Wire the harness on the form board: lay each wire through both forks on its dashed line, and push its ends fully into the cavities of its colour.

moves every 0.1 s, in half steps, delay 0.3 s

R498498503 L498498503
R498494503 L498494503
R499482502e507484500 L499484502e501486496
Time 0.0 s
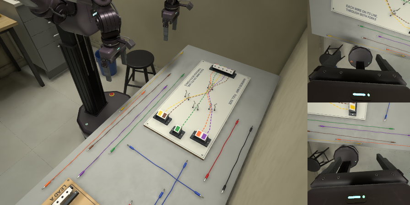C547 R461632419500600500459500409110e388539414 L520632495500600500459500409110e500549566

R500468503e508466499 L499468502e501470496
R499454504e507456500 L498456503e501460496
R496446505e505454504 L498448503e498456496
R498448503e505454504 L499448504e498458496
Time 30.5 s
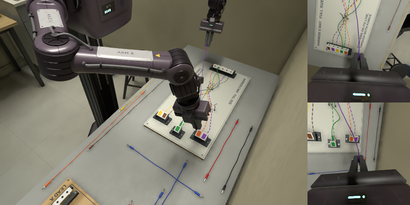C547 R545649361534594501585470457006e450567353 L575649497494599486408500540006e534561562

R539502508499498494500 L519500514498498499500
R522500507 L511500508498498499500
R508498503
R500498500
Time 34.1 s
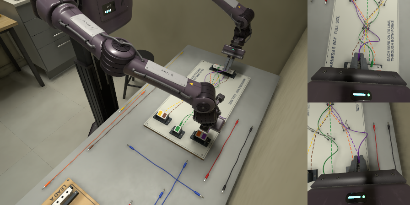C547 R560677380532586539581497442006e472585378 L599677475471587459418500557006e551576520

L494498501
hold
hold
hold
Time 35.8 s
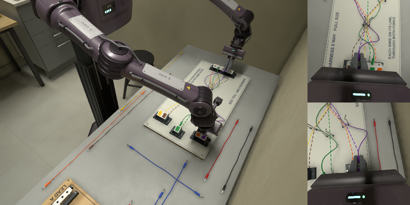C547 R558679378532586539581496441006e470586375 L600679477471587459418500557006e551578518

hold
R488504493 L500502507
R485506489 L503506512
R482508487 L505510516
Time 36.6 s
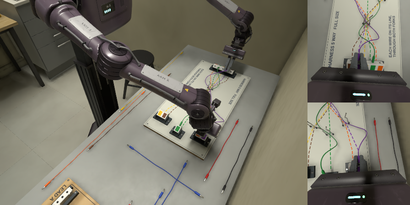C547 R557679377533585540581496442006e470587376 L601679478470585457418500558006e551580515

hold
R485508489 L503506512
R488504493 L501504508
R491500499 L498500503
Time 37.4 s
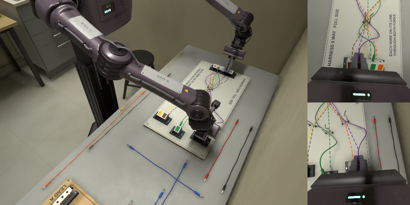C547 R557680377532586539581497441006e470587375 L601680479471586459418500557006e551580515

hold
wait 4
R495496504500500500510 L493496500498500499510
R495496504500500500509 L493496500498500499509
hold
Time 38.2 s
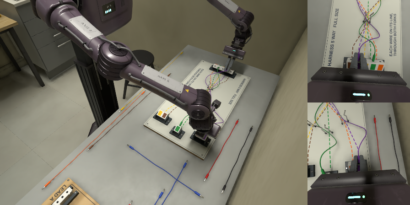C547 R557680377532587539581497441006e470587375 L601680479471587459418500557006e551579516

hold
R493496502
L494496501
R490486500 L496484505
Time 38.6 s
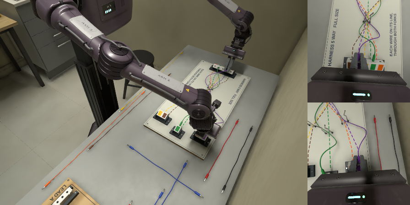C547 R557680377532587539581497441015e470586376 L601680478471586459418500557015e551579517

R488462499 L500462507
R484448495 L495448506
R474448491 L488450503
R456458485497500500500 L472460497503500500500
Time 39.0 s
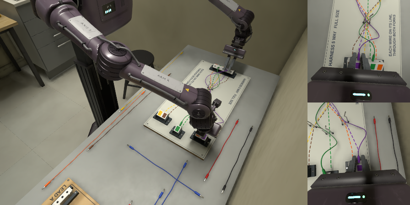C547 R557676376532587538581497441015e468585372 L602676479471586459418500557015e551577519

R432468478495500504500 L449468488507500498500
R411474472495500506500 L431472482508500496500
R398478473495498506500 L421476479508500493500
R394484472494498505500e419482455 L418480477508500493500e483484550
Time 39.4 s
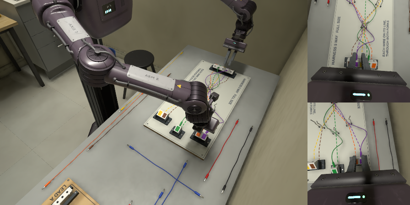C547 R548667373531588536580496441015e455582360 L597668478472588461418500557015e551569530

R392488471492500507500 L416486476508500496500e485484534
R395492470492500507500 L416492476508500496500
R399496468494498505500 L419496478506502495500
R399500468494498505500 L421498479506502495500
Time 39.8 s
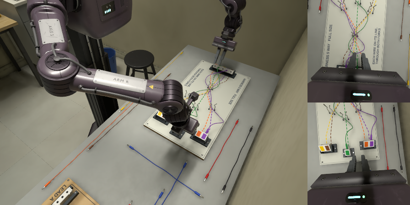C547 R525663366527591531581497441015e435578349 L579664474477591466418500557015e546565544

R396500469492500507500 L421500479508500496500
R395502470492500507500 L421502479509500494500
R395504470492500507500 L419502478509500494500
R396504469492500507500 L419502478508500496500
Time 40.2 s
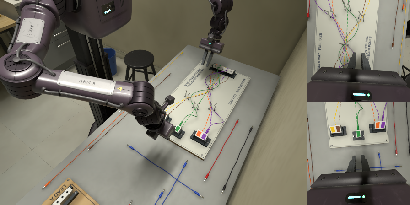C547 R503663359522594526581497442015e417575345 L562663469480594472418500557015e544565548

R398504467492500507500 L421504479506500495500
R395504468494500508500 L421504479506500495500
R395504470492500507500 L424504479508500496500
R400504471492498507500 L425504480509500494500e520506455
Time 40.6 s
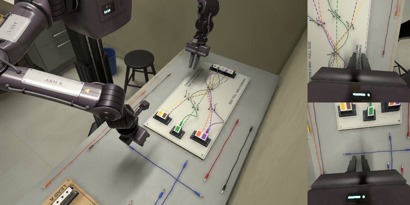C547 R481664352518596521581497442015e399571346 L545664464485596478418500557015e545567546

R402506471492498507500 L424506482509502494500e522506449
R404508472494500505500 L427506481506502495500e518512441
R406506473494500505500 L429508482506500495500e518514439
R412504475494500505500 L433508483506500495500
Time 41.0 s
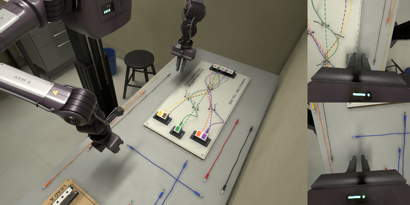C547 R458665345513598515582498442015e384566351 L528665459489598484418500557015e548569537

R415508477494500505500 L436508486507500498500
R416512476494500505500 L436510486507500498500
R414516475492500507500 L436516483506500495500
R413522473492500507500 L433524483506500495500
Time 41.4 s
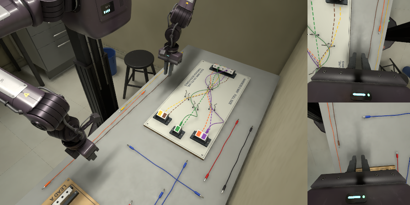C547 R438667339509599511582499442015e373561357 L513667455492599489418500557015e552572523

R410528474494500505500 L432530485506500495500
R412532475494500505500e479494515 L435532484506500495500
R417532479494500505500 L436534486506500495500
R427530478494500505500 L444532489505500496500
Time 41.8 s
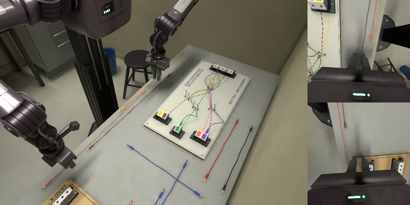C547 R419673332505600506582500442015e367557361 L499672450496600494418500557015e551580504

R436528483494500505500 L453528490504500498500
R451522486 L464524491504500498500
R466514492496500502500 L475518494
R481508499 L486510499e488504479
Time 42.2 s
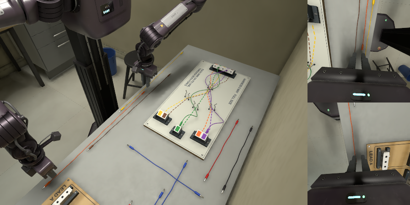C547 R403680327501600502582500443015e365557363 L486680447499600498418500557015e544588489

R492502501 L493502502500500500500
hold
L500498503
hold
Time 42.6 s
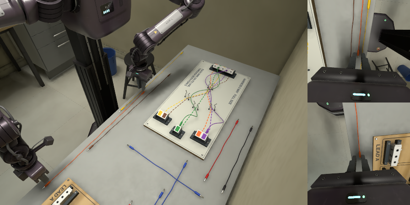C547 R397683326500600500582500443015e364557363 L482682446500600500418500557015e542590484

hold
hold
R503498502 L502500504
R508500503
R506500502 L502500504
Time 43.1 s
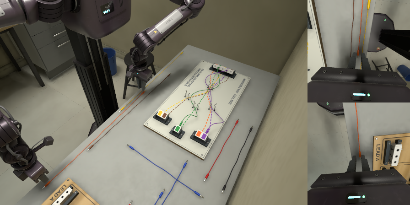C547 R397682326500600500582500443015e364557363 L482682446500600500418500557015e542590484

hold
L500500503
hold
R500502503 L500504503
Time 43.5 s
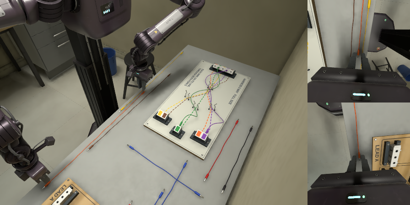C547 R399683325500600500582500443015e365557363 L483682446500600500418500557015e542590484

R500518500 L499520504500502500500
R498532499 L501536506
R496536499 L502538504
R497532500 L500532503
R499524502 L500524503
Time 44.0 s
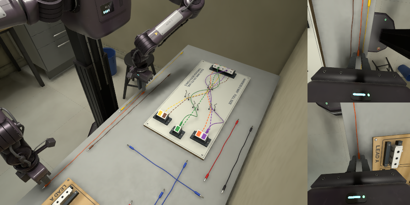C547 R398687325500600500582500443015e367559361 L483687446500600500418500558015e541592485

R499514502 L499516504
hold
hold
R498502503500500500485 L500506503501500498485
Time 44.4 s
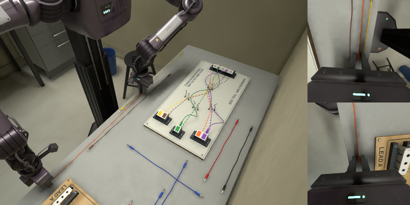C547 R398692325500600500582500443015e370561358 L483692446500600500419500558015e540594486

hold
hold
hold
hold
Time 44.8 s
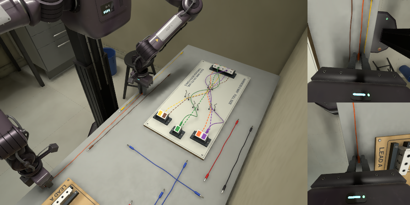C547 R398692325500600500582500443014e370561358 L483692446500600500419500558015e540594485

hold
hold
hold
R504476505 L501480496
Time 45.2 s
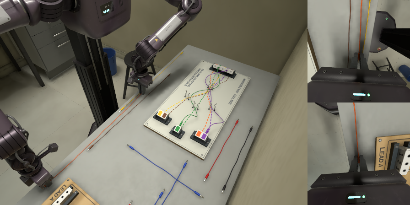C547 R398692325500600500582500443006e370561358 L483692447499600501419499558006e540594485

R507450510 L497452490
R512426514 L496428495e512452474
R517414517 L502416501e519418464
R531406518500498497500e466480532 L513410509499500502500e524400478
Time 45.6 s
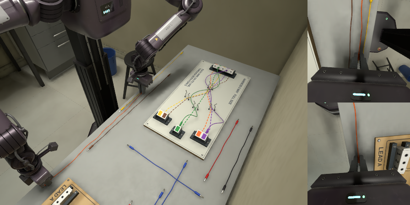C547 R399688325500600500582500443006e367559361 L483687445500600500418500558006e540593484

R545406516501498496500e474488528 L524408515499498502500e526394499
R557414517501498496500e487496515 L532416521
R564430517501498496500 L536430522500498500500
R569450518501498496500 L539452524499496502500
